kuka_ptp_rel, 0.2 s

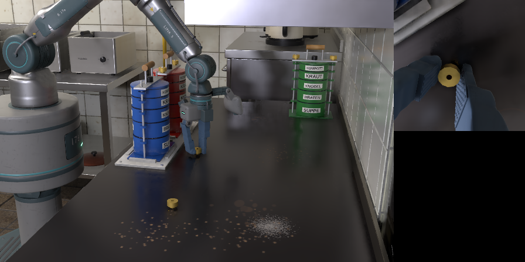R joints 12 47 93 0 40 39, 614 -128 12, 0 0 -100, 78 62 0, 24. Torso joints 19. Base. Camera 770 -1426 505, -12 94 -32, 99 13 0

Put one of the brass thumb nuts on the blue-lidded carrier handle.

PTP_REL {A1 -0.07, A2 -1.40, A3 0.20, A4 0.00, A5 1.18, A6 0.06}
GRIP(0.0)
